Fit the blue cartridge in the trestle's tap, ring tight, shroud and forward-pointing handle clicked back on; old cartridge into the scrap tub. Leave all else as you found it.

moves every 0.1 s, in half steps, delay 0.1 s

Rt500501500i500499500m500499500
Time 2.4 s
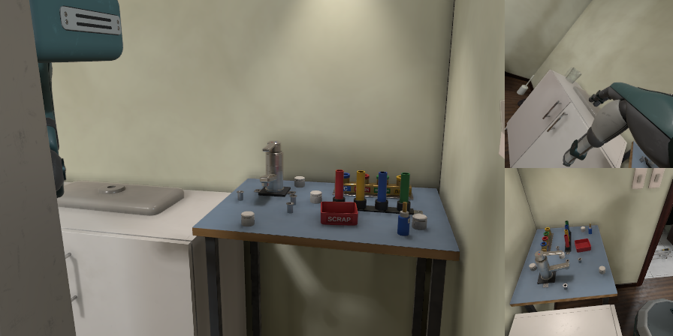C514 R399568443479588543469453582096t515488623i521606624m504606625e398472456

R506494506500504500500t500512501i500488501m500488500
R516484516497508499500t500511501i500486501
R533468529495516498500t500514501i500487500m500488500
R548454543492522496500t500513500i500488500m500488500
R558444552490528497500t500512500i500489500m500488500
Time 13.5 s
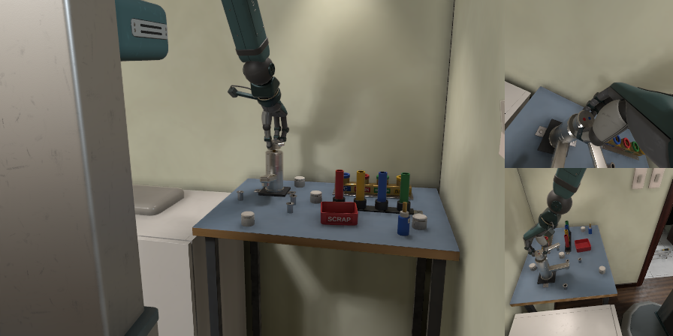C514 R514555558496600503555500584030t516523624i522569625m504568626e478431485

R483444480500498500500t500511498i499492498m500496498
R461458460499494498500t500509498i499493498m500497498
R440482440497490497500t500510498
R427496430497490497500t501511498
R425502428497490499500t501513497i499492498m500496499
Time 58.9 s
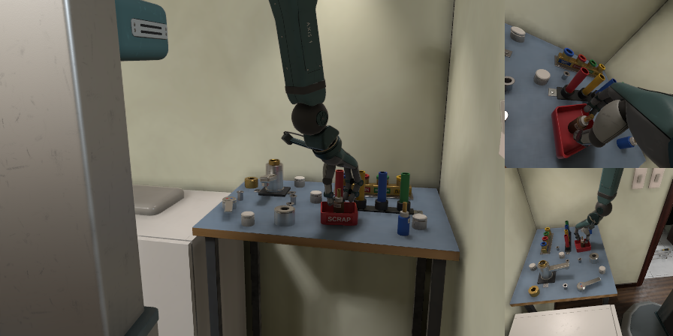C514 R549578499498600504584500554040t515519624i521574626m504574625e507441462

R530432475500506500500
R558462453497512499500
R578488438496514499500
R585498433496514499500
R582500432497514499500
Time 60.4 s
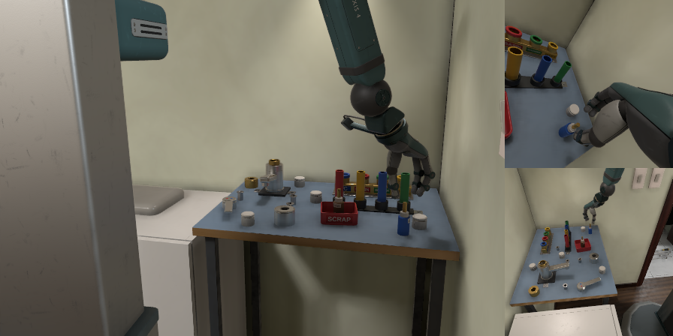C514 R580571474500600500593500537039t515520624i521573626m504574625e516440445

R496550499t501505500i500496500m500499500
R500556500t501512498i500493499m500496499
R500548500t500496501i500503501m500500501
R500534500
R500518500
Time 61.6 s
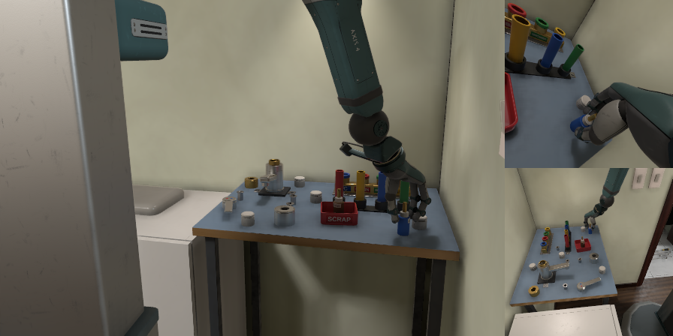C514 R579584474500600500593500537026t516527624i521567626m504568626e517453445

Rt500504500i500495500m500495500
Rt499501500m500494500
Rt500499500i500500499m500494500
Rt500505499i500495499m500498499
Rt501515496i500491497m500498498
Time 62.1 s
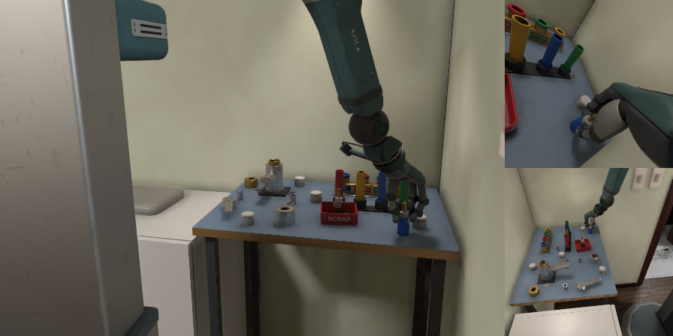C514 R579584474500600500593500537020t515526625i521563625m504561626e517453445

Rt501519495i500489497m500497498
R498492501t501517495m500496498
R498478501i499489497m500495498
R500454500t502516495
R500428500t502516495i499488496
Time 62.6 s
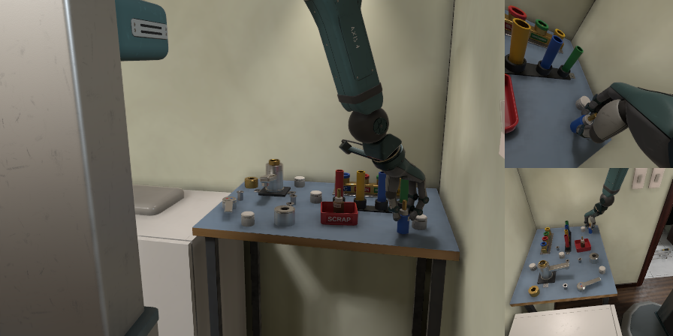C514 R579581474500600500593500537017t515530624i522562626m504562625e517448445

R494408506
R487400517500496500500t502519494i499486495m500494497
R474406534500492500500t503521493i499485494m500493497
R459420554500488500500t503522493i499484494
R446442571501484502500
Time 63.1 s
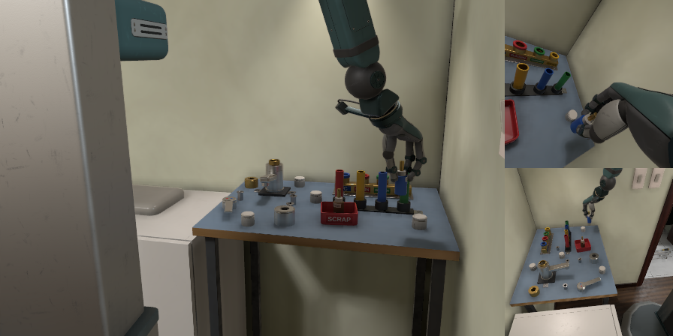C514 R575557479501600501591499541016t515530624i522561625m504561625e511425447

R437466583499482503500
R433484588501480502500
R432494591500478500500
R432500591500478500500
R432500591500480500500
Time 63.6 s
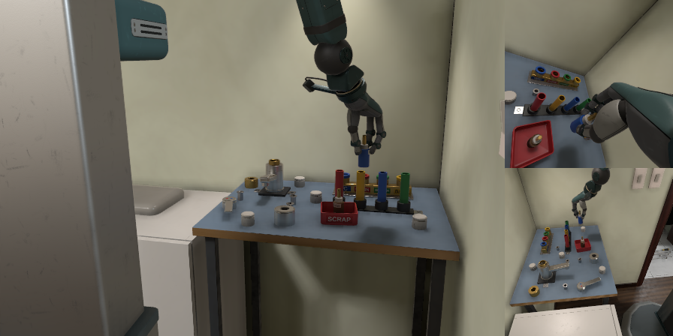C514 R559550501500600500582500557016t515530624i522561625m504561625e502420459

R430500591501480502500
R430500591501480502500
R429500590500480500500
R429500590500478500500
R429500590500480500500
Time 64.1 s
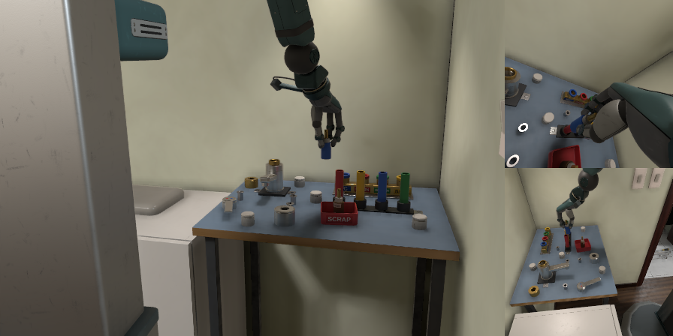C514 R540551524500600500570500571016t515530624i522561625m504561625e492421471

R430500591502480499500
R429500590502480499500
R429498590500482500500
R430504587501482502500
R435512581500484500500
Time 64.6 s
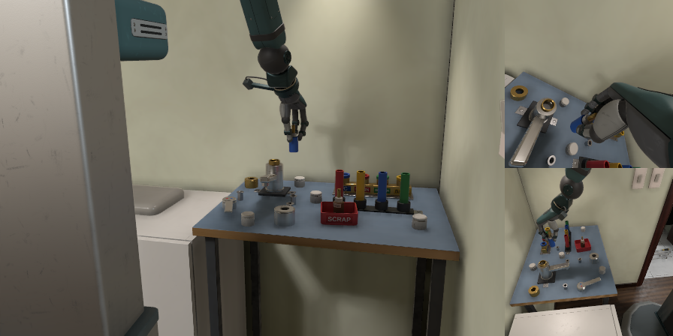C514 R522551547499600500556500583016t515530624i522561625m504561625e482426481

R451524561502488499500
R473534532
R491530511500498500500
R497514503
hold
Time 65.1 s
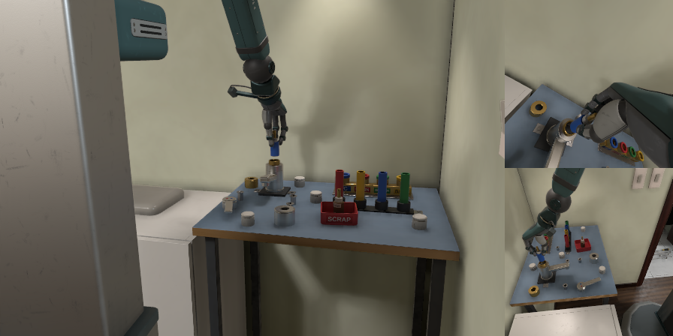C514 R514557558499600500549500587016t515530624i522561625m504561625e478433486

R497500499
Rt504522493i498484494
R499504498503504501500
R499510498508508504500
R499518498508510504500
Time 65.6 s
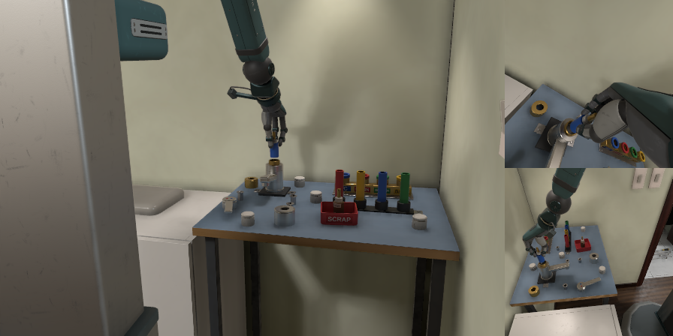C514 R514558558499600502551499586016t516530624i522561625m504560625e478434486

R499524498
R502528499
R502530499
R500528500
R500524500t503522492i498483493m501495498
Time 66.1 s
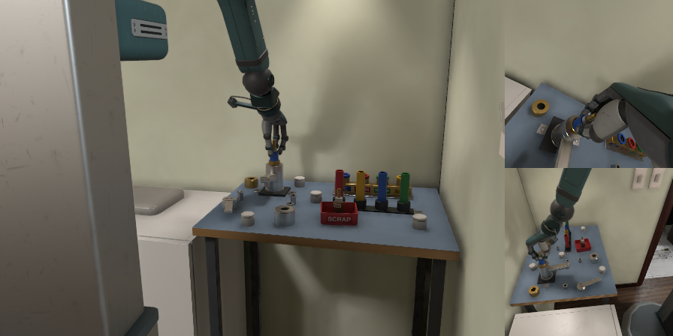C514 R514565558497600504554498584016t516530624i522561625m504560625e479440487

R500518500
R500510500
hold
hold
Rt501511497i499491497m500498499
Rt500501500i500500501m500500501
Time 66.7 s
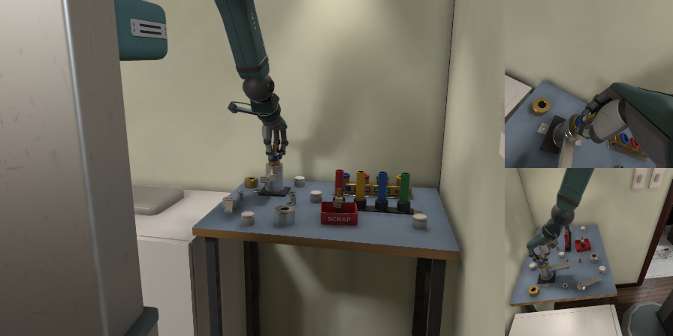C514 R514567558498600505554497584017t516529624i521562625m504561625e479442487

Rt500498500i500502500m500502500
Rt500496500i500504500m500504500
Rt500490500i500511499m500513500
Rt500480500i500522499m500523501
Rt500486500i500517500m500524501
Ri500509500m500511500
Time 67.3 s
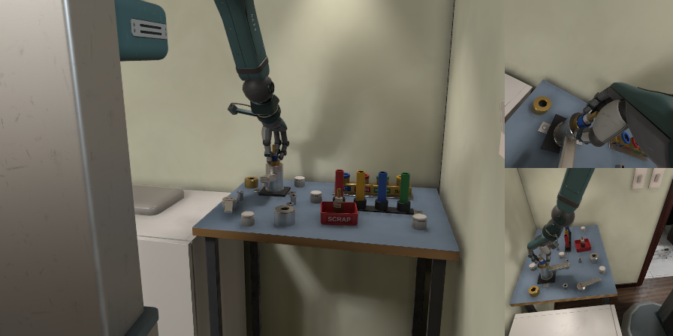C514 R514568558497600504554498584049t516514625i521579625m504578625e479443487

Rt499499500i500501500m500502500
Rm500498500
R500490500
R500476500m500499500
R498454501
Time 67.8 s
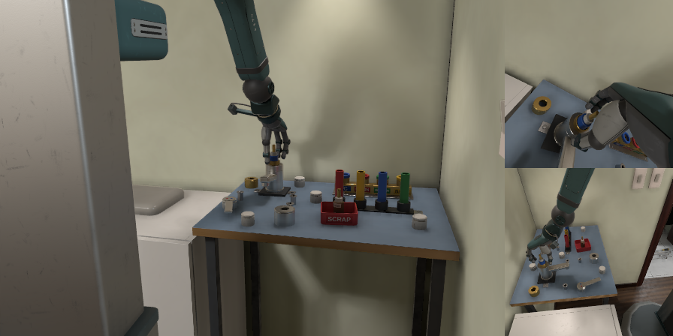C514 R514567558497600504554498584057t515511624i521583625m504583625e479440487

R497430503500498500500
R479430518497492499500
R453454543497484497500
R438490561495480498500
R434522567495480498500
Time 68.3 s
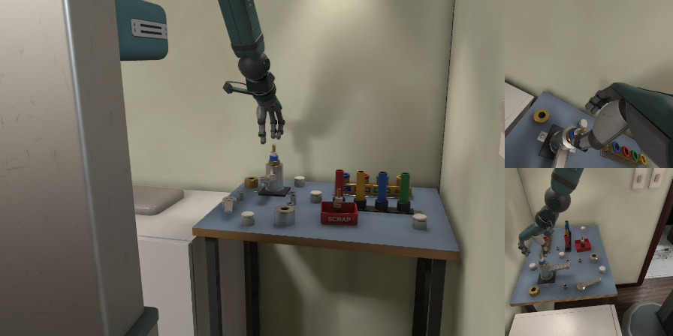C514 R507553564499600503547498588057t515511624i521583625m504583625e473432488

R444552553497482497500
R463578534499488498500
R479592518500494500500
R491594510
R497580503
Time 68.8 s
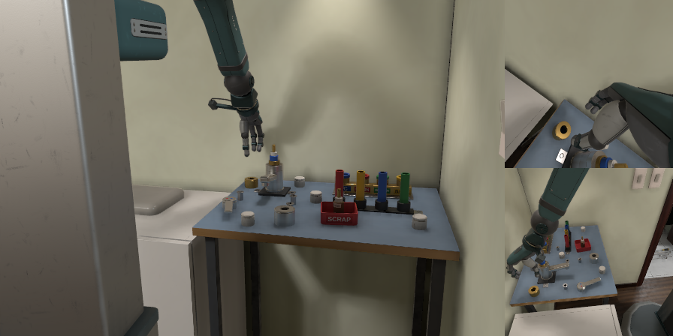C514 R497570574500600500536500593057t515511624i521583625m504583625e469453492

R499560498
R499534498
R500514500
hold
hold
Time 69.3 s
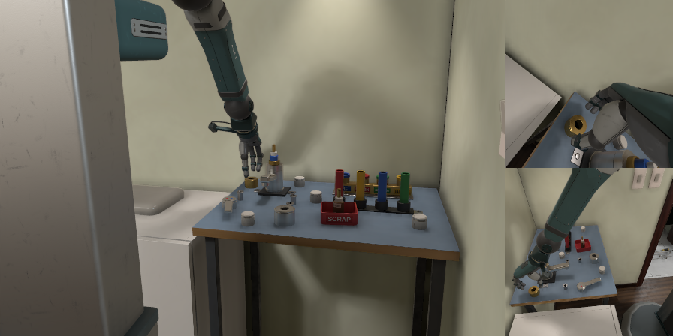C514 R497582574500600500537500593057t515511624i521583625m504583625e469462492

hold
R502516499
R499532498
R499538498
R500532500
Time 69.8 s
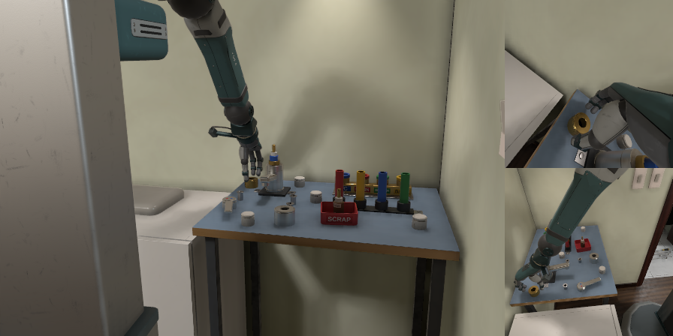C514 R497587574500600500537500593057t515511624i521583625m504583625e468468491

R500520500
hold
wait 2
Rt500505500i500495500m500495500
hold
Ri500495500m500495500
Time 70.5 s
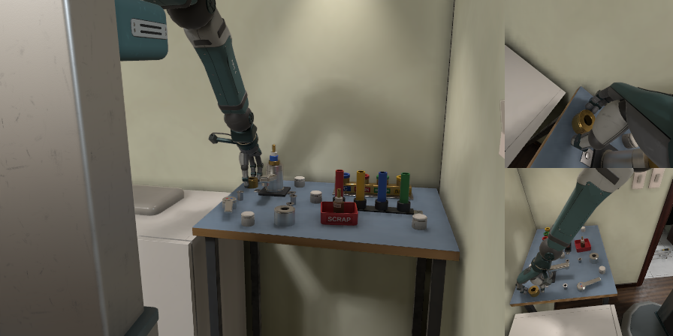C514 R497589574500600500537500593053t515513625i521580625m504580625e468471491

Rt500504500i500495500m500495500
Rt500504500i500495500m500495500
Rt500504500i500495500m500495500
Rt500504500i500495500m500495500
Rt500504500i500495500m500495500
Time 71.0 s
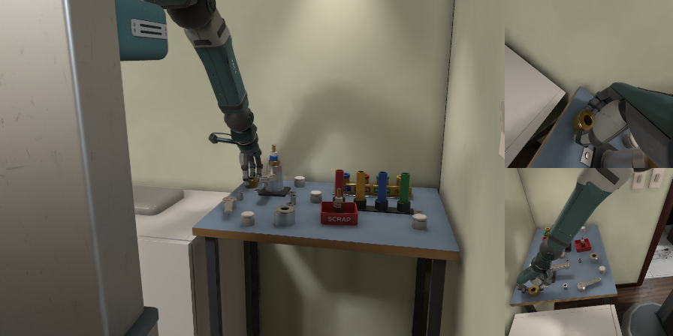C514 R497589574500600500537500593039t515519625i521573625m504573625e468471491

Rt500505500i500495500m500495500
Rt500502500i500499500m501500500
Rt500507498i500497499m500499499
Rt501512498i500494499m500498499
Rt501514497i500492498m500496499
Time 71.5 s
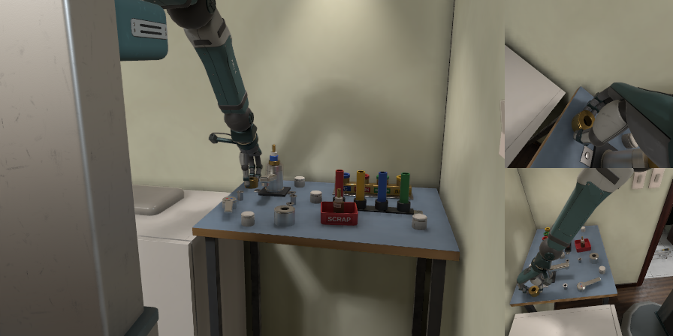C514 R497589574500600500537500593035t515520624i521570625m504571625e468471491

hold
R500492500t501514498i500491498m500494499
R500478500
R500454500
R499430498
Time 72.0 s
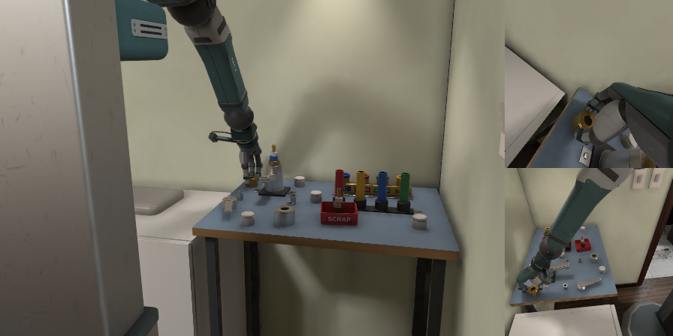C514 R497586574500600500537500593033t515521625i522570625m504570626e469465492

R501410497
R505398496
R511392490498502501500
R520392483498504501500
R534410469498508501500
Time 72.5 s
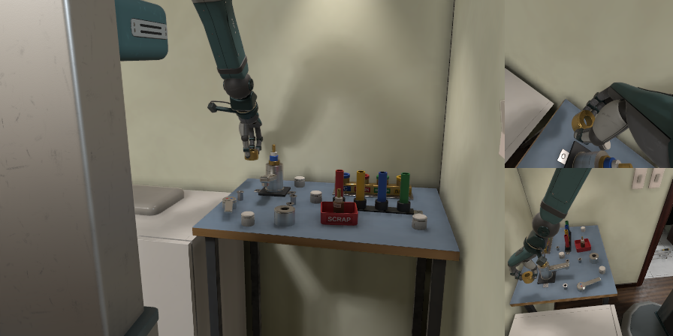C514 R498561572500600501538499593033t515521625i522570625m504570626e470438491

R553438450498512501500
R564474440498514501500
R565510442498514501500
R549534458498512501500
R525542479
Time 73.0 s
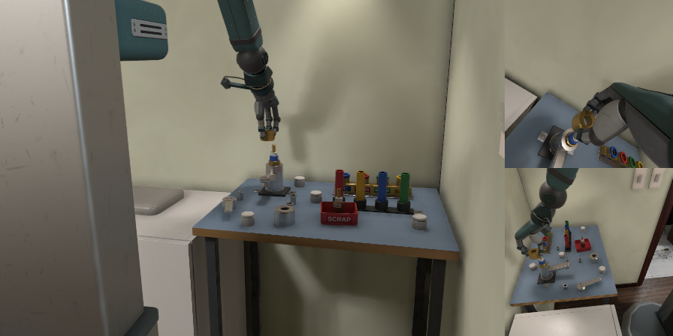C514 R512553559499600500548500588033t515521625i522570625m504570626e477430485

R509532495500502500500
R502516499
hold
hold
hold
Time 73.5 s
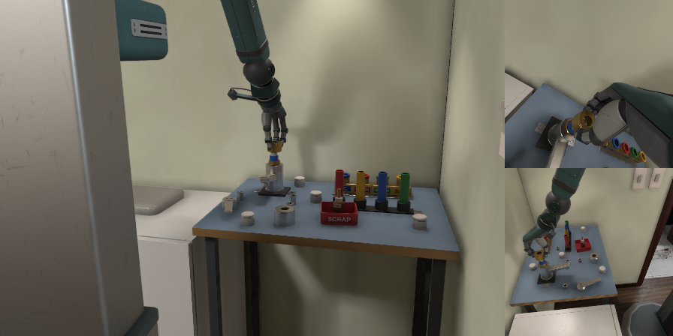C514 R514558558499600500549501587033t515521625i522570625m504570626e478434486

R498510501499496498500
R498520501497492497500
R498526501497494497500
R500526500t502514497i499491498
R500528500
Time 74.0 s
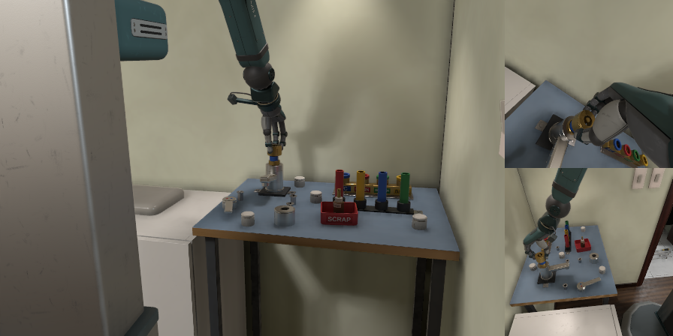C514 R514563558501600498546501589033t515521625i522570625m504570626e479439487

R500524500
hold
R500504500
hold
hold
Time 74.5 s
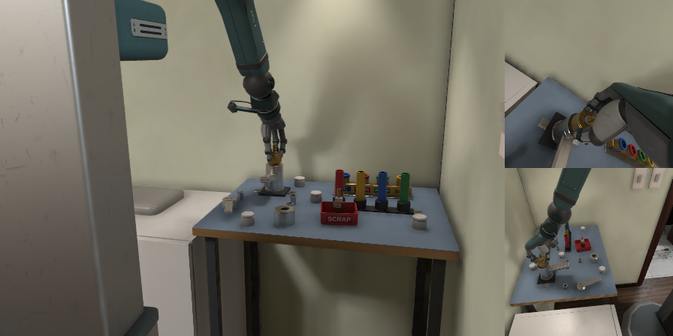C514 R514566558501600498546501589033t516521625i521569625m504569625e479441487

R500500500t500511498i500494499m500496499
Rt500504500i500498500m500499500
R502498499t500499500i500501500m500501500
R499498498t500497500i500503500m500503500
R496500493t500495500i500505500m500505500
R493500485501502502500t500485499i500517499m500517499
R489500480t499475499i499531498m500529499
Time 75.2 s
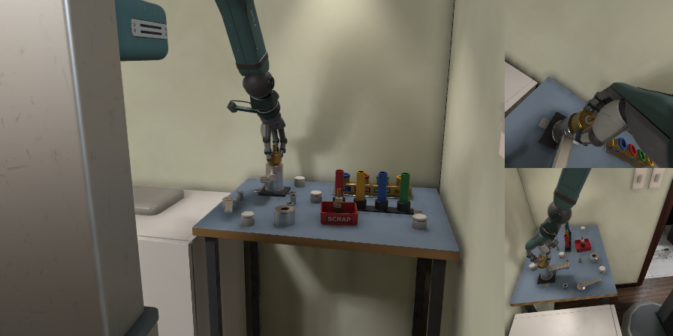C514 R513566557501600498546501589043t516517625i521575626m504574626e479440487

R488500479503502501500t499474498i499535496m501536497
R487502481i500517499m500521499
R489502480i500504500m500507500
R490502482503502501500m500498501
R494502481
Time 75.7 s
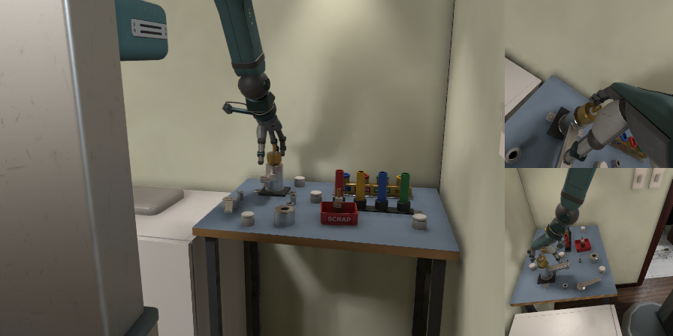C514 R510566552500600500547500588096t515488623i521606624m504608625e478437487

R508500474500504500500
R522500465498506501500
R519502458498508501500i499495502
R505502454500506500500i499492503
R484502459500502500500i500490504
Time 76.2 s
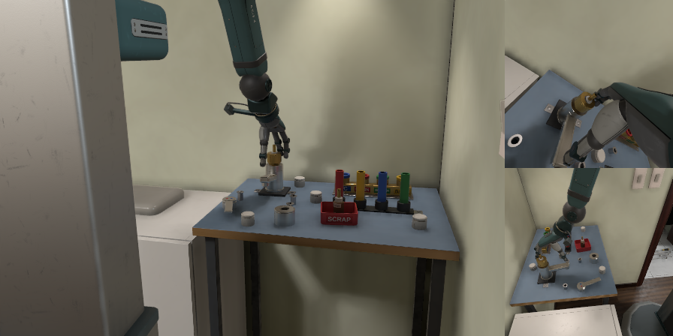C514 R513566544500600500552500585096t515488623i520612621m504607625e481434484

R467502471498498501500i501490504
R456502490498494501500i502492503
R449502505500490500500
R449504524498488501500
R457502536498488501500i503503499
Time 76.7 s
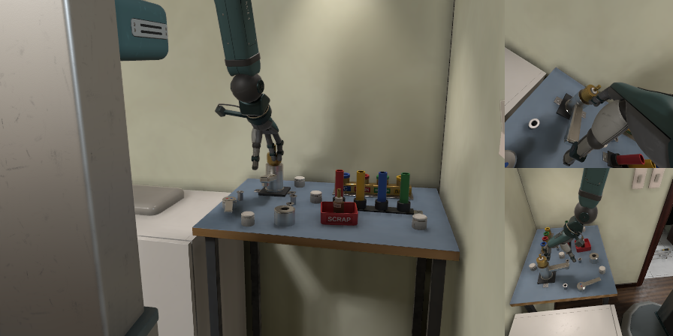C514 R505566540500600501549499587096t515488623i520600626m502604625e478432485

R472504548498490501500i501505499m503505500
R487506555498492501500i500505498m503511499
R507508552m503518498
R529508543496500501500m501524497
R546506518497506503500m499518496
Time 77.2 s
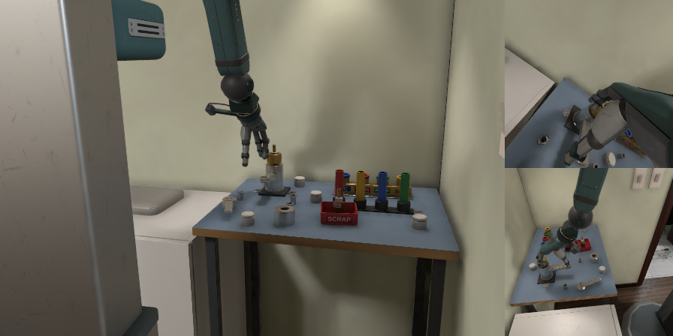C514 R501566550501600501544499590096t515488623i521605624m508603626e475435488

R551498495499510503500
R544496479500510500500m498497500
R534500469500508500500m498492502
R522502459500508500500
R507502453i498493503m499496501
